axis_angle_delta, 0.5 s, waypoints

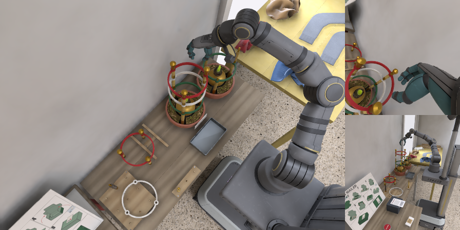R 529 -81 423, 5 -1 -100, 92 39 5, 28, tips 12 19 104, 20 59 105, 5 59 106. Base. Camera 255 350 1106, 27 -28 -92, -75 -66 -2

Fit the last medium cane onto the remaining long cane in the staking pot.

position: -8.2 14.7 -3.7; rotation: 0.01 0.00 1.00 27.2; gripper: 2.8; thumb: 0.0 0.0 0.0; index: 0.0 0.0 0.0; middle: 0.0 0.0 0.0
base: 0.0 0.0 0.0
